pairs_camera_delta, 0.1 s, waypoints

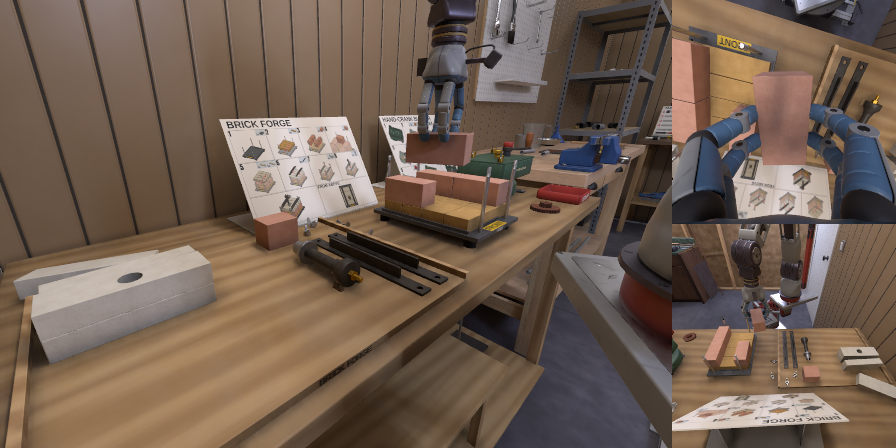R 203 -178 609, 1 94 33, -55 28 -79, 50, tips 18 -33 146, 18 33 146, -18 33 147, -18 -34 146. Base. Camera 1096, -1 -94 -34

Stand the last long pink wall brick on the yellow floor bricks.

position x=+45 y=-22 z=+32 rotation rx=+0.5 ry=+11.3 rz=+4.1 grip=-14 thumb thumb_x=+0 thumb_y=+28 thumb_z=-10 index index_x=+0 index_y=-43 index_z=-18 middle middle_x=+0 middle_y=-43 middle_z=-18 ring ring_x=+0 ring_y=+42 ring_z=-17 | base forward=+0 left=+0 turn_left=+0.0
